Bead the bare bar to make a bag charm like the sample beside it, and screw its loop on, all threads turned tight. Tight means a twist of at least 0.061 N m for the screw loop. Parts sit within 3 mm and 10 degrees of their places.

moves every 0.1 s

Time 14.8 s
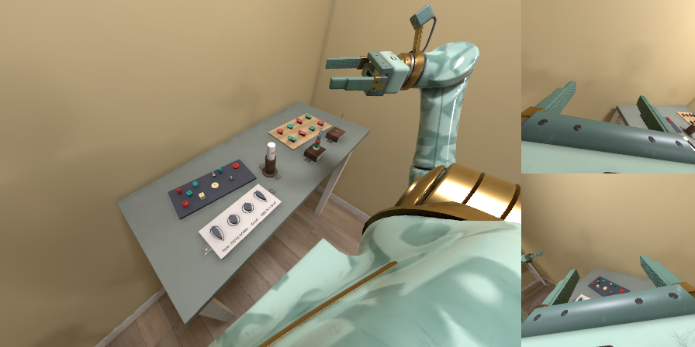C548 R538534355402507518518499598110e598588303 L373556237463506593592487537110e432599145 E462548

hold
R500498500 L500498500
R501493499e504492497 L500493499e500494499
R501487499e507484495 L501487499e500488499
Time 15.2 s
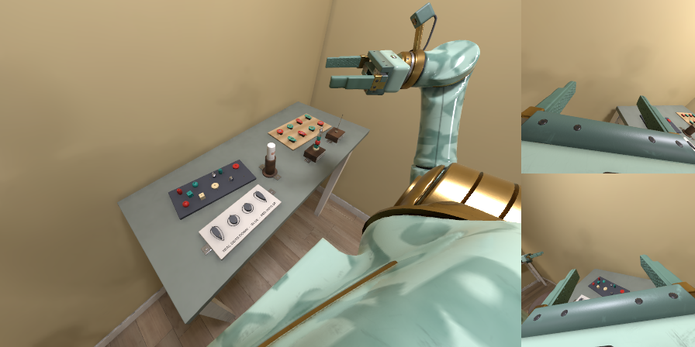C548 R538534355402507518518500598110e599589303 L372555237463506593592487537110e432599145 E462548

R501482499e507478494 L501482499e500482498
R501478499e507475496 L501478499e498479498
R500473500e507472498 L500473500e495477498
R500473500e506472499 L500473500e495476498
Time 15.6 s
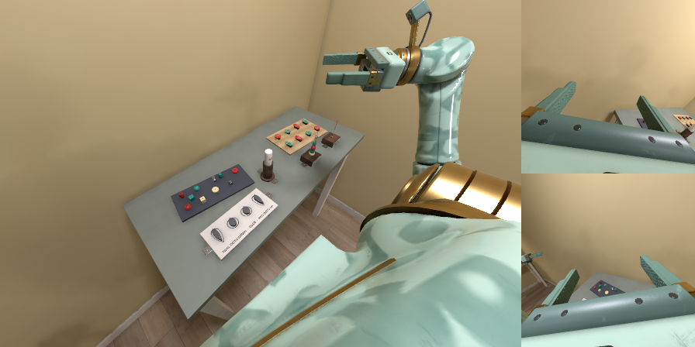C548 R536533358402507518518500598110e600585305 L370554239463506593592487537110e428598147 E462548

R500476499e505475498 L500476500e498477498
R500479499e504477497 L500479499e500479498
R500479500e504477497 L500479500e500479499
R500478501e504476497 L500479500e500479499
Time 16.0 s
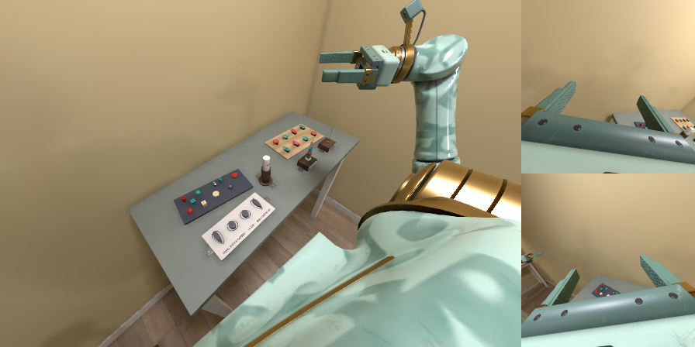C548 R534533359402507518518499598110e600585306 L369554241463506593592487537110e426599149 E462548

R500478501e503477498 L500478500e500478499
R500477500e503476498 L500477500e499478498
R500477499e503476498 L500477500e499478499
R500479500e503477497 L500479500e500478499
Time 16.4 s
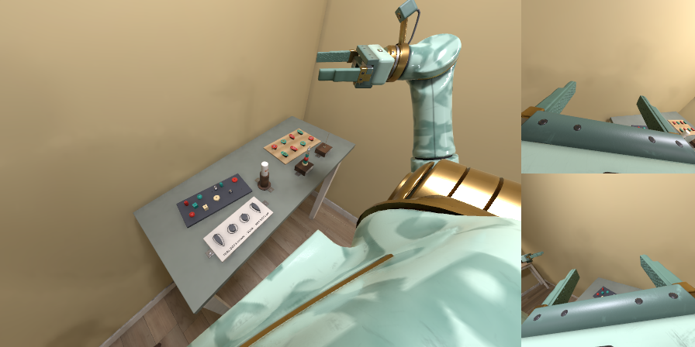C548 R533533361402507518518499598110e600584307 L368554243463506593592487537110e424599150 E462548

R500479500e503477498 L500479500e500478498
R500479500e503477498 L500479500e500479499
R500479500e503477498 L500479500e500479499
R499479500e503477498 L500479500e500479499
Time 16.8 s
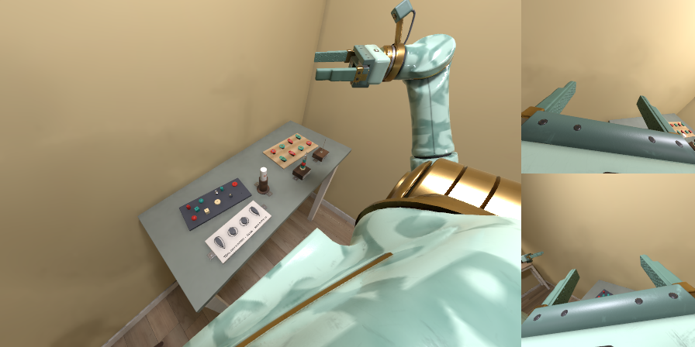C548 R532533363402507518518499598110e600584307 L367554244463506593592487537110e423599151 E462548

R499480500e503477498 L500480500e500479499
R500483500e502480496 L500483500e503481499
R500489500e502484495 L500489500e505484499
R500495500 L500495500
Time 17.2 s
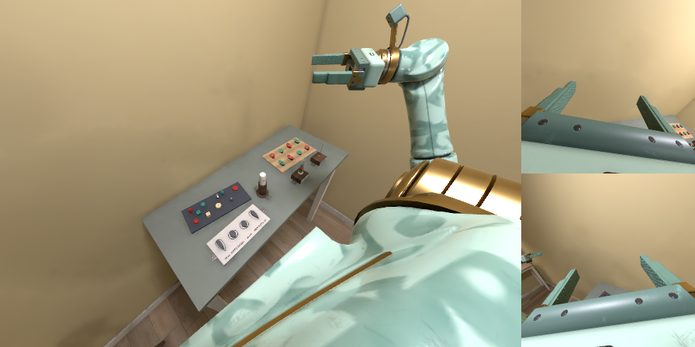C548 R531535363402507518518499598110e601583306 L366556245463506593592487537110e423599151 E462548

hold
hold
hold
hold
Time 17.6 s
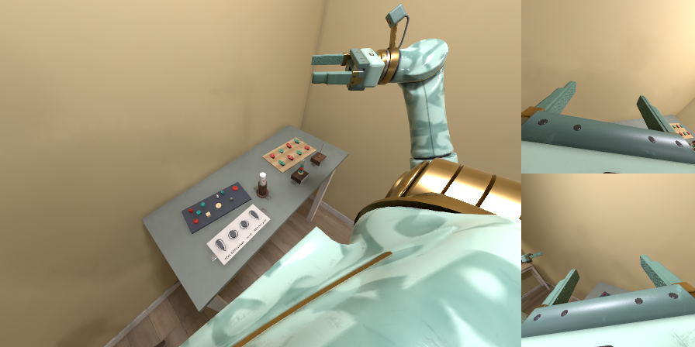C548 R531535363402507518518499598110e601582306 L366556245463506593592487537110e423598151 E462548

R486512488
R471526477
R464532472
R464532471
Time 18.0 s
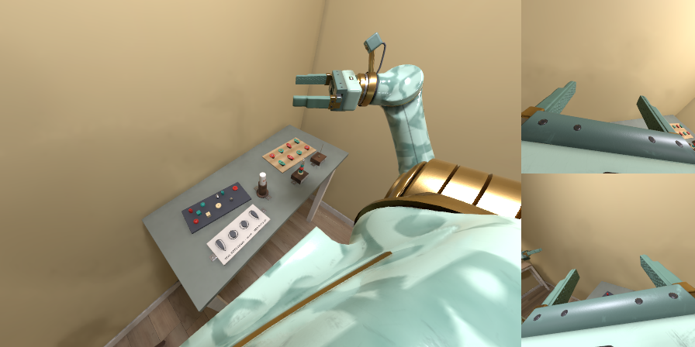C548 R519546354402507518518499598110e598590300 L366556245463506593592487537110e423598151 E462548

R465532471
R466532472
R466532472
R467529473
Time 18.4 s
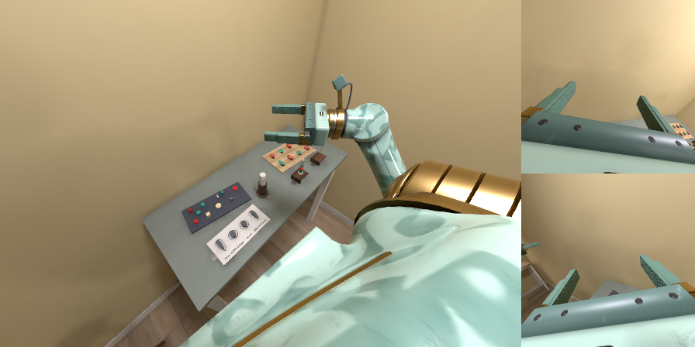C548 R504559342402507518518499598110e593599289 L366556245463506593592487537110e423598151 E462548

R480518483
R493507494
hold
hold
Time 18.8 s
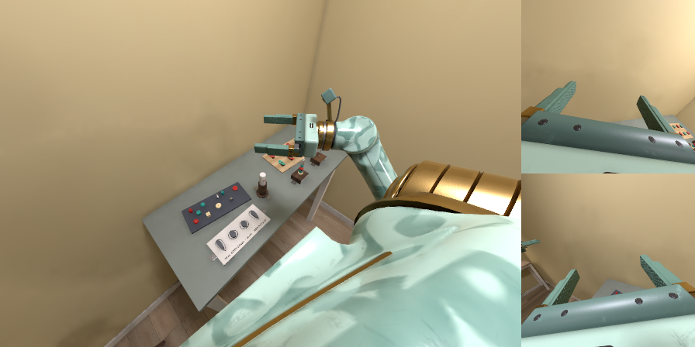C548 R500562339402507518518499598110e592601285 L366556245463506593592487537110e423598151 E462548

hold
hold
B500498500
B499493498
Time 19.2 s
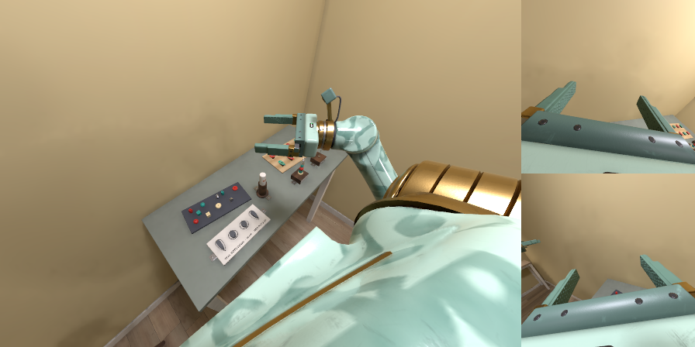C548 R500562340402507518518499598110e592601286 L366556245463506593592486537110e424598152 E462548

B497486496
B496478494
B495471493
B494465492
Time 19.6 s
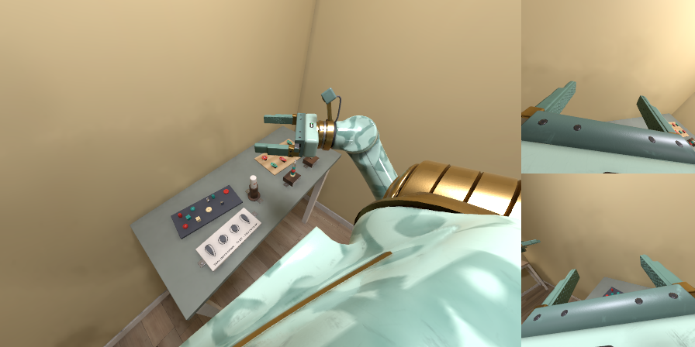C548 R500562340402507518518499598110e590601285 L366556245463506593592487537110e422598150 E462548

B493460491
B492457489
L501499500 B492456489
B492456489
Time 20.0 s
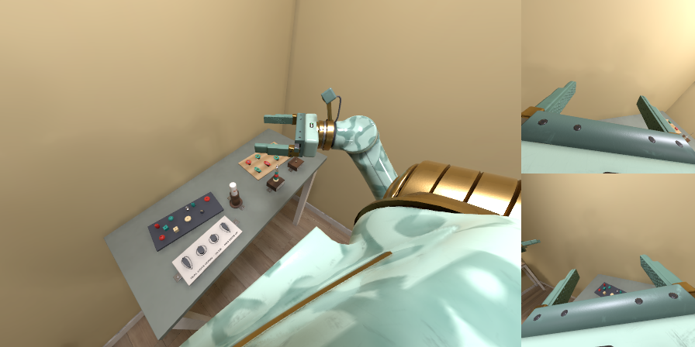C548 R500562339402507518518499598110e590601285 L366556245463506593592487537110e421598150 E462548

B492457489
B493459490
B494463491
B495468492
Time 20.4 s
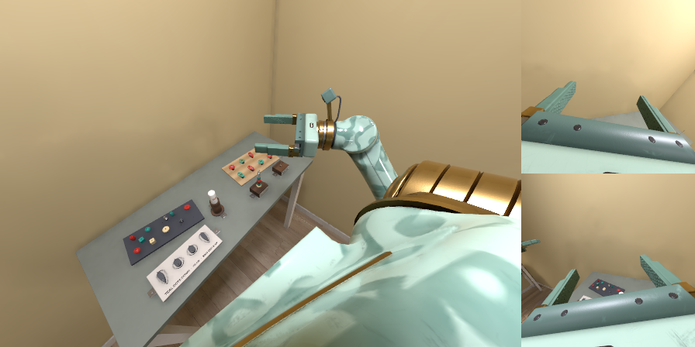C548 R500562339402507518518499598110e590601285 L366556245463506593592487537110e422598150 E462548

B495475494
B497482496
B498489497
B500495498
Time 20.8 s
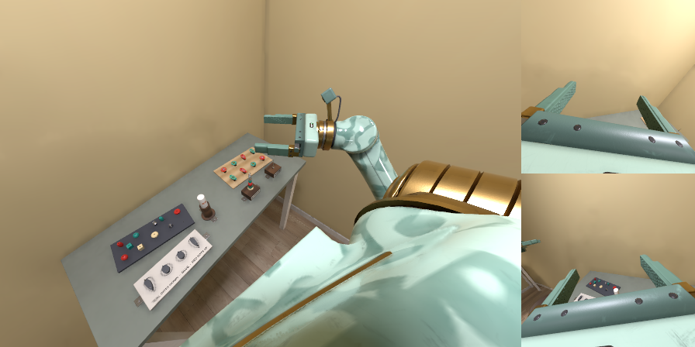C548 R500562339402507518518499598110e591601286 L366556245463506593592487537110e423598151 E462548

B503493495
B507485489
B512474482
B516465475
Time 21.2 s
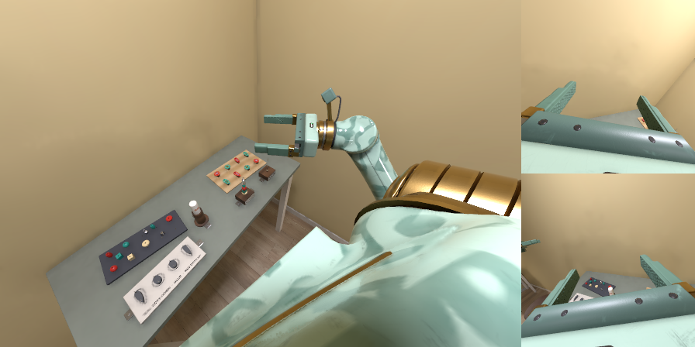C548 R500562340402507518518499598110e592601286 L366556245463506593592486537110e424598152 E462548

B519457470
B521450465
B523445461
B525441458
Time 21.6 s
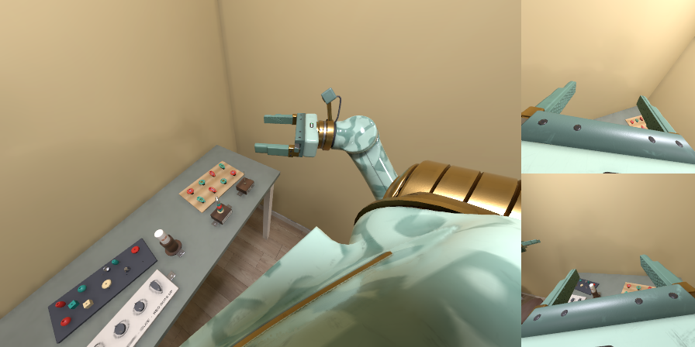C548 R500562340402507518518499598110e590601284 L366556245463506593592487537110e423598148 E462548

B526438457
B526437456
B526438456
B525440458
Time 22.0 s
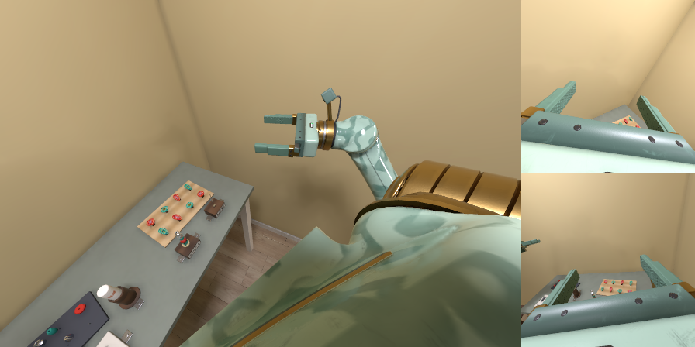C548 R500562339402507518518499598110e592601285 L366556245463506593592487537110e423598151 E462548

B524443460
B521449464
B519456469
B516463474
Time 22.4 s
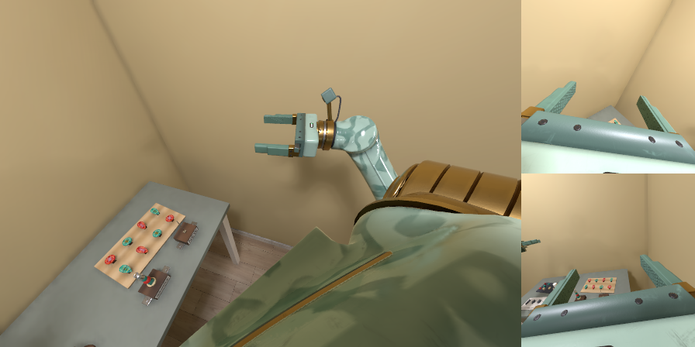C548 R500562339402507518518499598110e590601284 L366556245463506593592487537110e423598148 E462548

B513472480
B508481487
B504491494
hold
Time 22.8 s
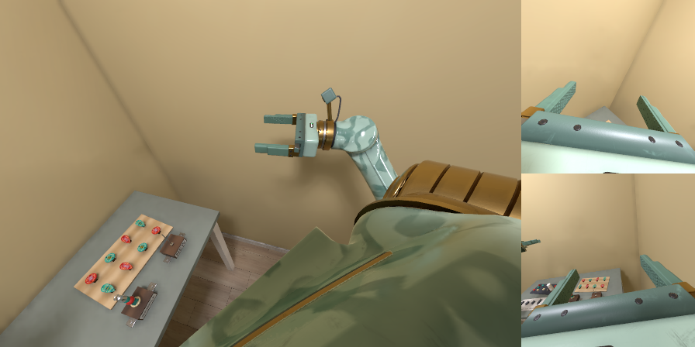C548 R500562339402507518518499598110e592601285 L366556245463506593592487537110e423598151 E462548

hold
hold
R501500501
hold
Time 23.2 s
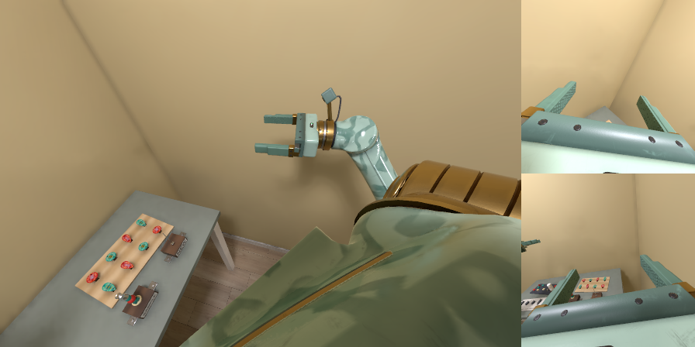C548 R500562339402507518518499598110e592601285 L366556245463506593592487537110e423598151 E462548

hold
hold
hold
hold
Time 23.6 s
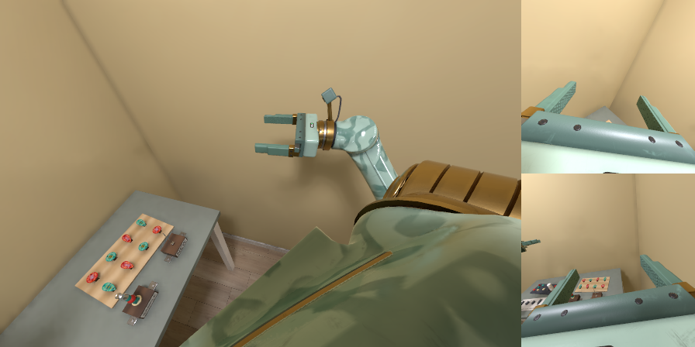C548 R500562339402507518518499598110e592601286 L366556245463506593592487537110e423598151 E462548

hold
E509500
E530501
E560502
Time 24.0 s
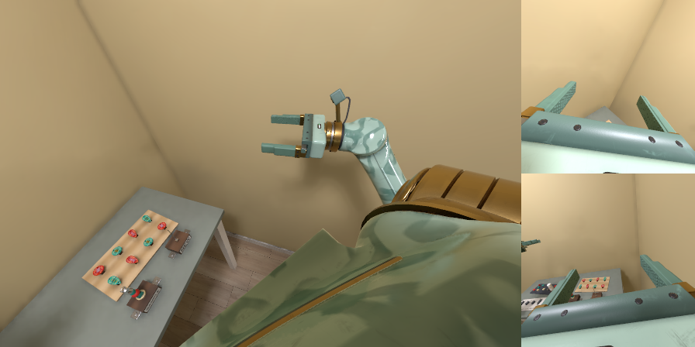C548 R508562339403507524524499597110e596601280 L367556254469506595594487531110e418598157 E465548

E592503
E621503
E643504
E656504
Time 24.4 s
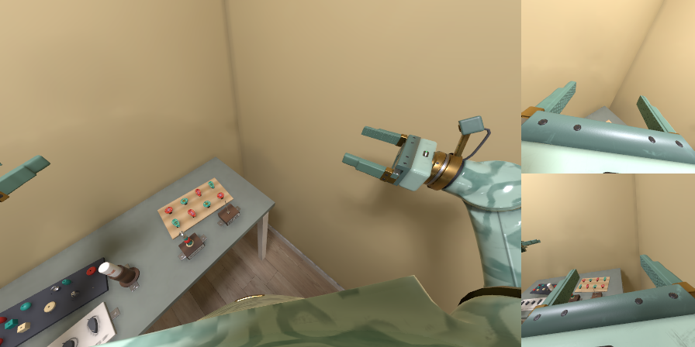C549 R561562322428507569569499572110e608601227 L396556317520506598597487481110e393598207 E495549

E659504
E653504
E638504
E615503
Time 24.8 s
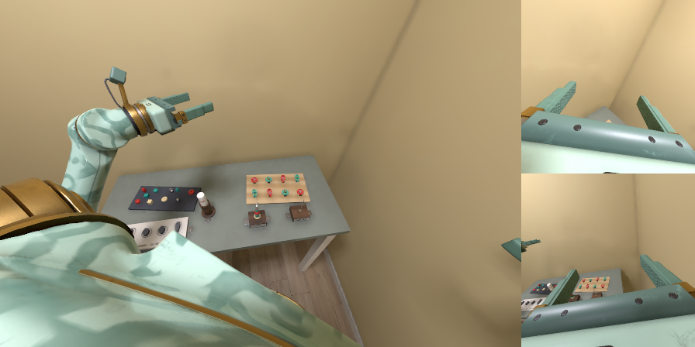C550 R604561268484507598599499516110e584601163 L470555363575506566566487426110e401598277 E532550

E584502
E550501
hold
hold
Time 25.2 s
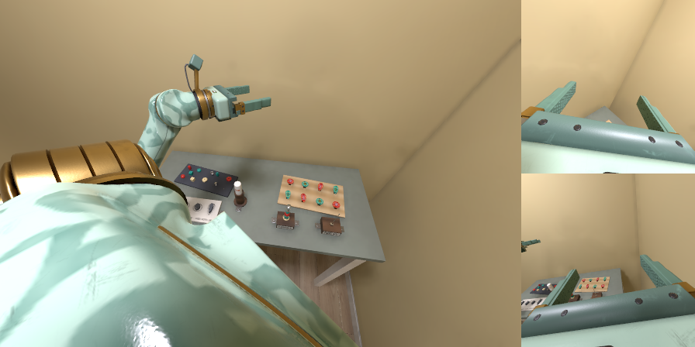C550 R609561243507507600600499493110e567600146 L500555366588506547548487413110e414598298 E545550

hold
hold
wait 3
L502500499500501500500
L506499497500503499500e499498503
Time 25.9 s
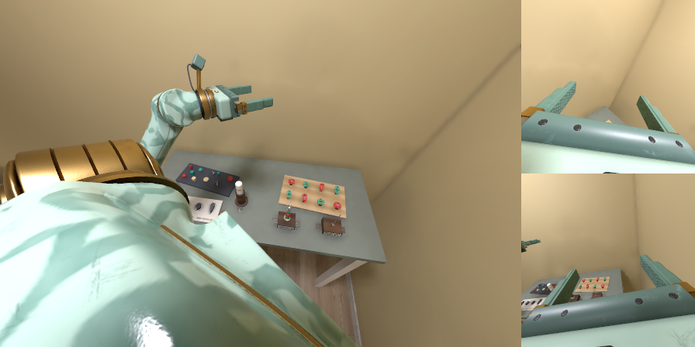C550 R609561243507507599600499493110e566600146 L501555366588506546547487413110e414598299 E545550

L511499495499505497500e497495505
L516499493498508496500e495493508
L520500491496510495500e495491511
L523500490495511493500e494488513
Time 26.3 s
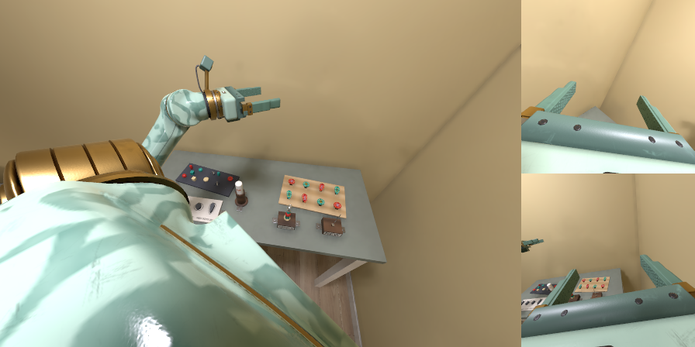C550 R609561243507507599600499493110e566600146 L508555363593503536536481409110e412595303 E545550

L524502490493512492500e493485515
L524505492490511492500e492483517
L522509496487509492500e492480518
L520516502484506492500e492478519
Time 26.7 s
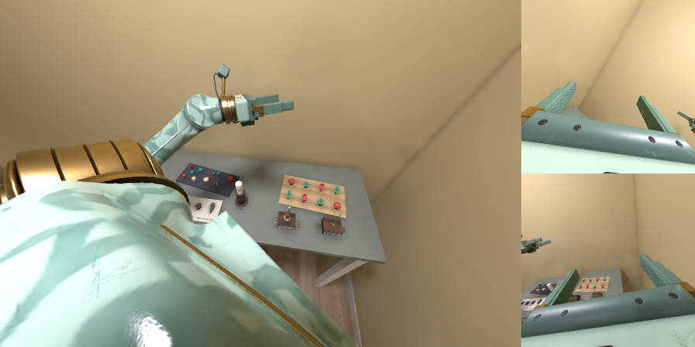C550 R609561243507507599600499493110e566600146 L518557360598495521518465408110e409587310 E545550

L517524509482502494500e493476520
L512533517480497497500e494474520
L505543525478491501500e494471520
L497555531478486506500e495469520
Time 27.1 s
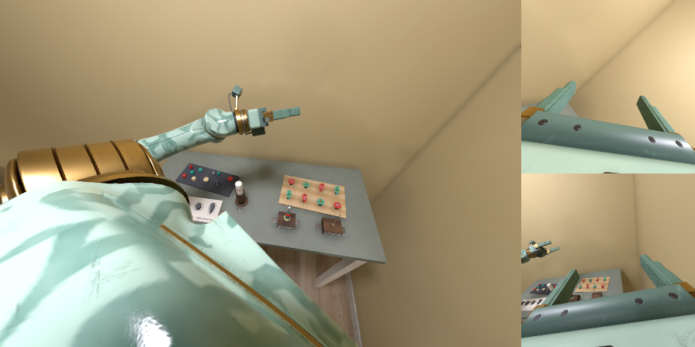C550 R609561243507507599600499493110e566600146 L524571367596497526519439423110e407577318 E545550

L485567536479482511500e496467520
L471574539481479515500e497466519
L455581540483475520500e499465518
L440579537486474524500e501465517
